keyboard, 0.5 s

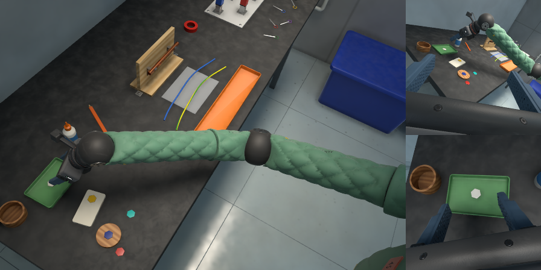R -311 939 498, -62 78 11, 17 0 99, 70. L -137 793 4, -20 7 98, 96 -19 21, 110. Camera 1054, 9 82 57, 99 -11 0

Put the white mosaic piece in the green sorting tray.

esc
